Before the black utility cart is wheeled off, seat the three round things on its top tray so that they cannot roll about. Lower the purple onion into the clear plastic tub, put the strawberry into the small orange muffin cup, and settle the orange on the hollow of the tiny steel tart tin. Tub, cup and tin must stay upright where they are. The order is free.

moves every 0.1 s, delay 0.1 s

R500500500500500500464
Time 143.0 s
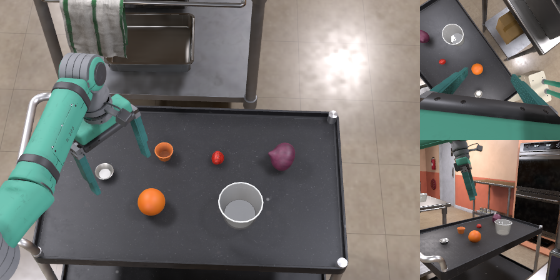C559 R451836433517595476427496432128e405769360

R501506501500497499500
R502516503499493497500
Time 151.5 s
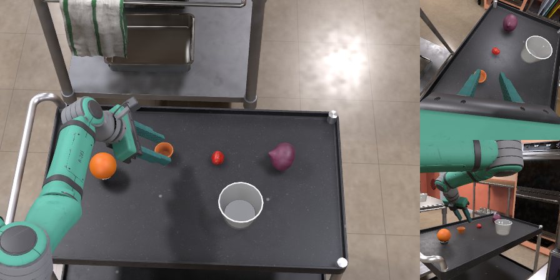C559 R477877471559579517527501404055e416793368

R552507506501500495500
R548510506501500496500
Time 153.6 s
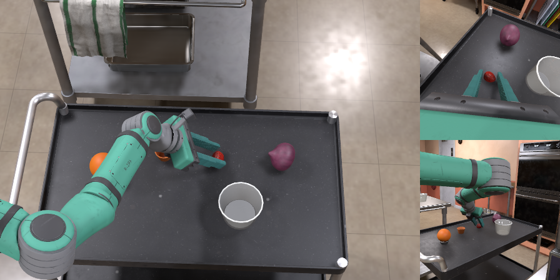C559 R506894476563575518527500404039e422808380

R500500499500500500497
hold
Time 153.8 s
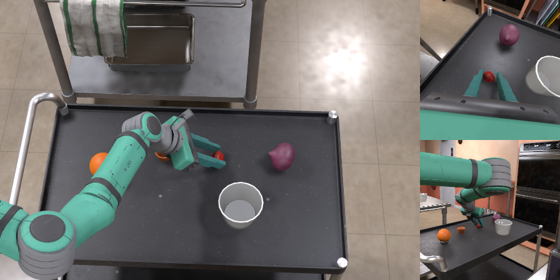C559 R506894476563575518527500404036e422808380

R500500500500500500497
hold
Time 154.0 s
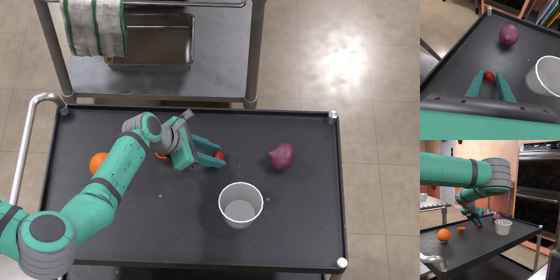C559 R506894475563575518527500404034e422808379

R500499502
hold
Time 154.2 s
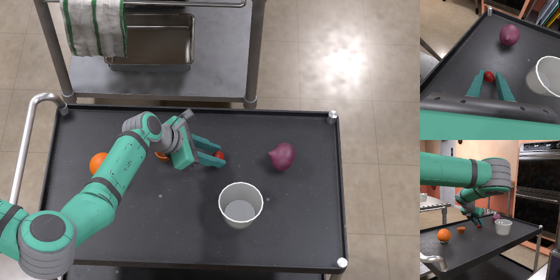C559 R506894476563575518528500404034e422808380

R500499498
R500500500
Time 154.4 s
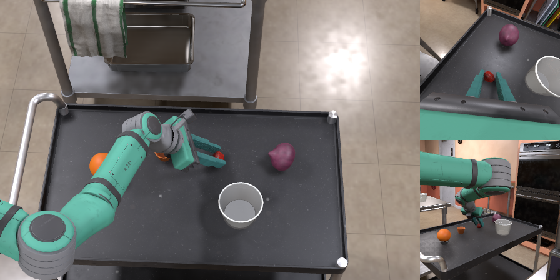C559 R506893475563575518527500404034e422808379

hold
hold
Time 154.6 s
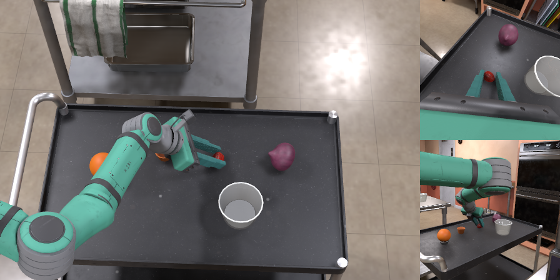C559 R506893475563575518527500404034e422808379

hold
R499500503
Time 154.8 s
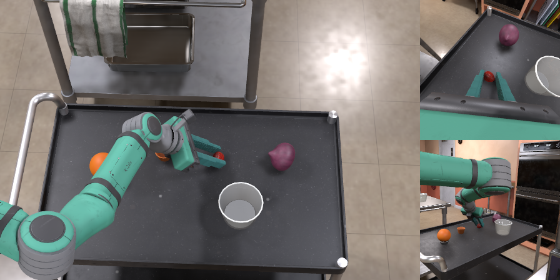C559 R506893475563575518527500404034e422808379

hold
hold
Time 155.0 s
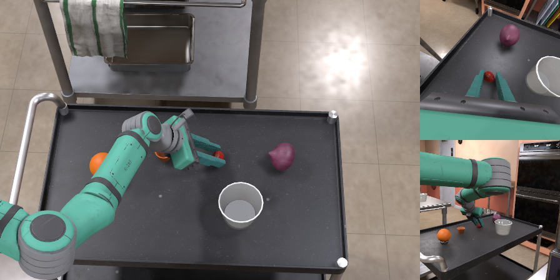C559 R506894476563575518528500404034e422808380

hold
R499490499
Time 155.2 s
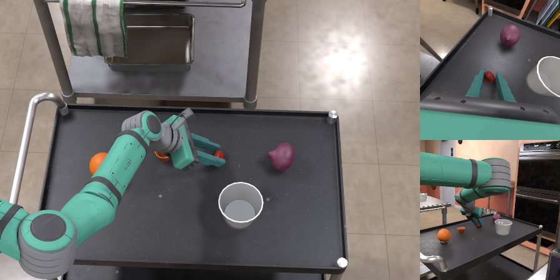C559 R506894476563575518528500404034e422808380

R495480499
R482472501500499501500
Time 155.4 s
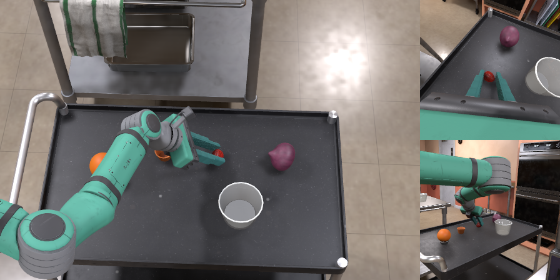C559 R505889476564575518528500404034e422805379

R469470504500497502500
R459475505499496502500
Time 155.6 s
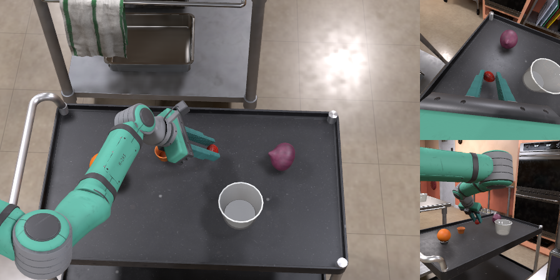C559 R498883477562576520529500404034e421800376

R454484506499496503500
R454492506499497503500
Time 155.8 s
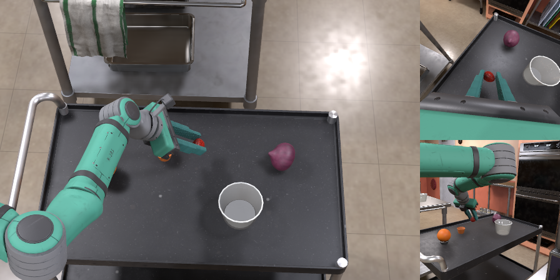C559 R488879478560577521532500405034e420797374

R458499506500497502500
R470502504500498501500
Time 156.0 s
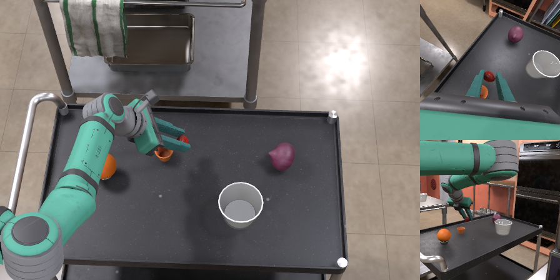C559 R479878479559578522534500406034e419796372

R483503502500499501500
R492502502
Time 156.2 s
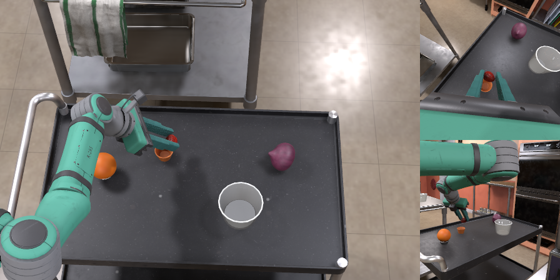C559 R475879479558578522535501406034e418796372

R497501501
hold
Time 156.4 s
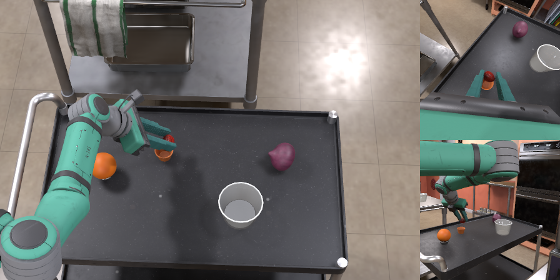C559 R474879480558578522535501406034e418797372

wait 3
R500500499
hold
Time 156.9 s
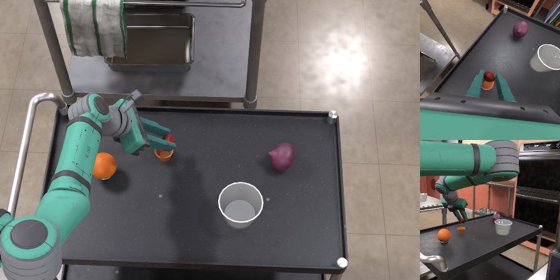C559 R474879480558578522535501406034e418797371

hold
R500500500
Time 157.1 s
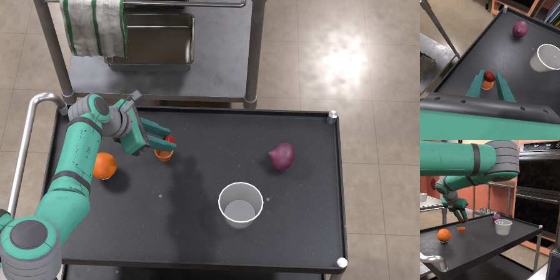C559 R474879479558578522535501406034e418797371

hold
R500501500
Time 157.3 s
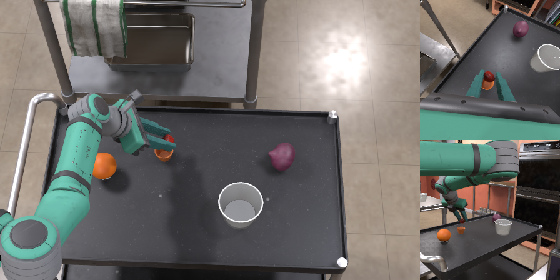C559 R474879480558578523536501407034e418797371

R496506500
R492512500
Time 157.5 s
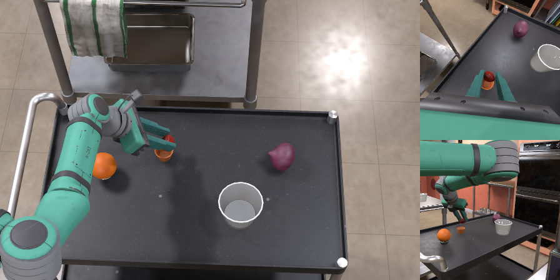C559 R474880480558578522535501406034e418797372

R493517499
R496518499
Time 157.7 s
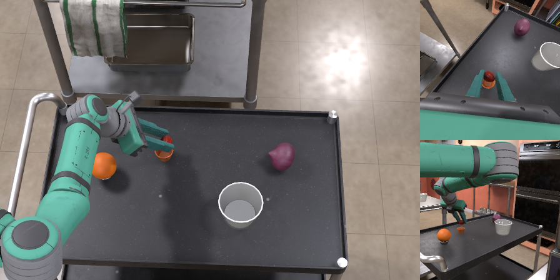C559 R472883479558578522535501406034e418800371

R498514501
R498510502
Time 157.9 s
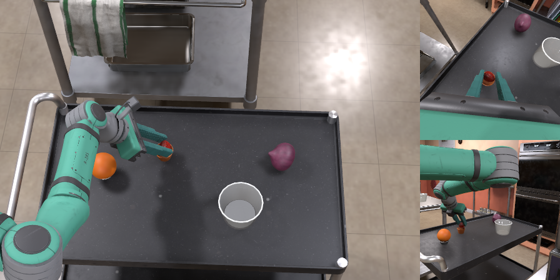C559 R471887479558578522535501406034e418803371

R500504502
R500501502
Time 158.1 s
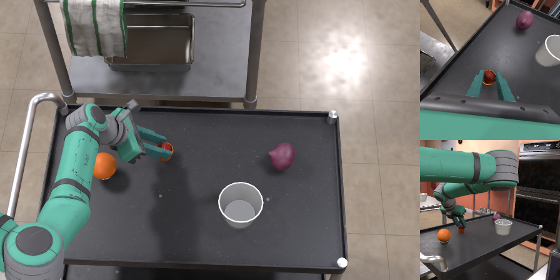C559 R471889479558578523535501406034e419804372

hold
hold
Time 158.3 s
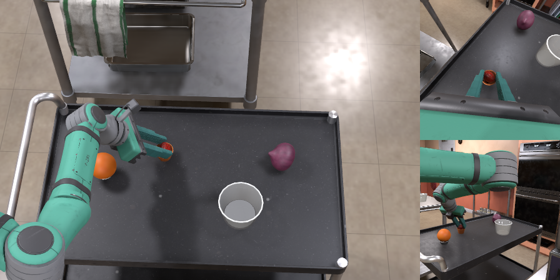C559 R471889480558578523535501406034e419804372

hold
hold
R500500498
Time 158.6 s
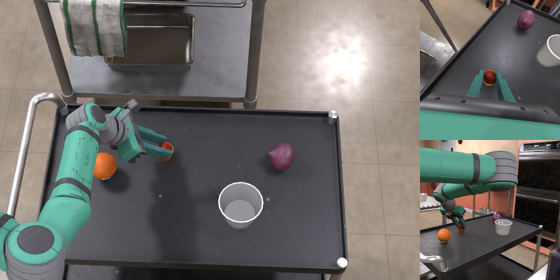C559 R471889480558578523535501406034e419804372

hold
R501499499
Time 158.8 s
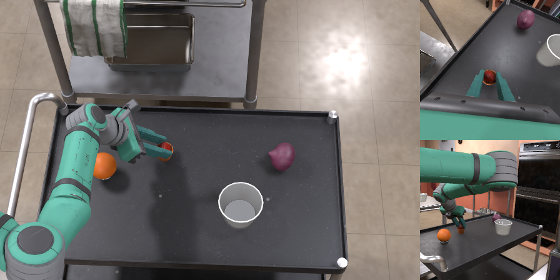C559 R471889479558578522535501406034e418804372

hold
hold
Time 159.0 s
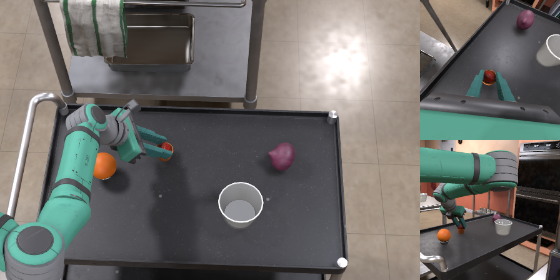C559 R471889479558578522535501406034e419804372

hold
R500500500500500500512
hold
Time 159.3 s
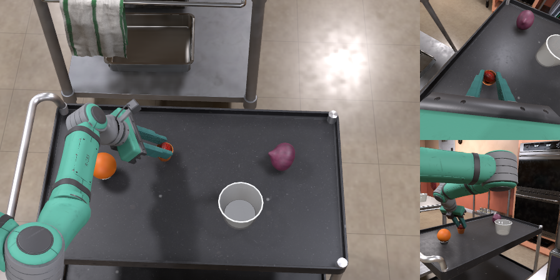C559 R471889479558578522535501406036e419804372

hold
hold
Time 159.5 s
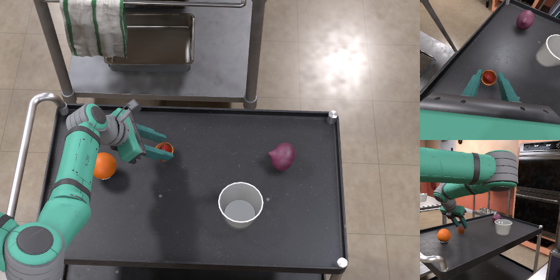C559 R471889479558578522535501406046e418804372

hold
hold
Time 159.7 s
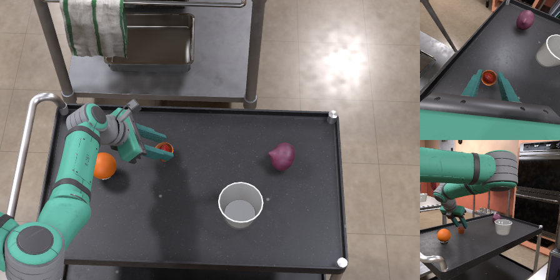C559 R471889479558578522535501406046e419804372

hold
hold
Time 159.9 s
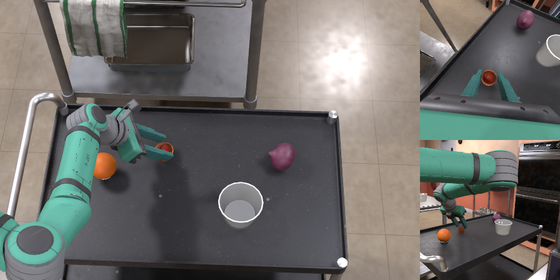C559 R471889479558578522535501406046e419804372

R499500499
hold
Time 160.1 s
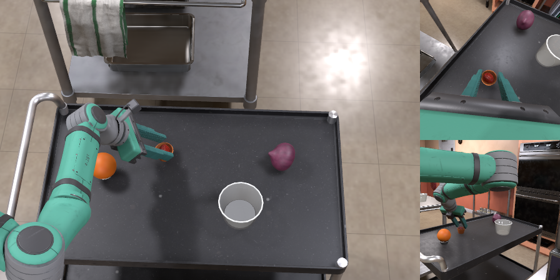C559 R471889479558578522535501406046e418804372

R499500500
hold
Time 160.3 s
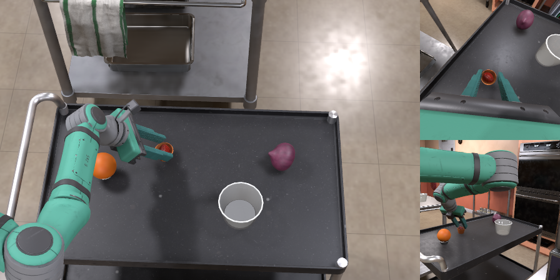C559 R471889479558578523535501406046e418804371

hold
R502491500
R506482500
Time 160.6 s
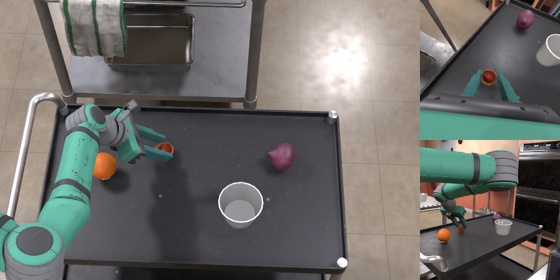C559 R471888479558578522535501406046e418803371

R518475499
R531473497500501499540
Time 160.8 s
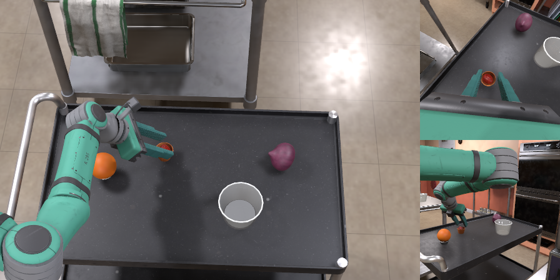C559 R473884479558578522535501406046e418798371

R540475496500502499500
R545481496500503499500
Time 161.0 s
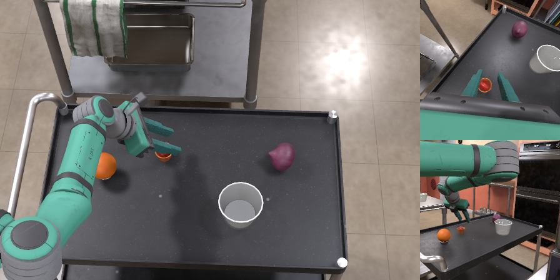C559 R481878478559578522534501406073e419794372

R548486496500503498500
R549491496500503497500
